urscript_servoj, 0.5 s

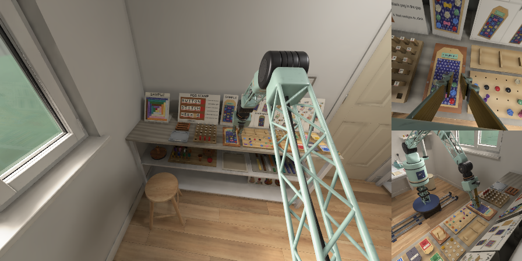R joints -1 60 76 -3 21 4, 1107 22 66, 39 -1 -92, -1 -100 0, 23. Torso joints 176. Base. Camera 66 222 821, 80 11 -59, 14 -99 0
servoj([-0.0254, 1.0548, 1.3229, -0.0462, 0.3610, 0.0726])
rq_move(221)
set_torso([0.176])
set_base([0.000, 0.000, 0.0000])

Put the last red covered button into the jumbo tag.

servoj([0.0814, 1.0532, 1.3282, 0.0792, 0.3604, -0.1429])
set_base([0.000, 0.000, -0.0001])
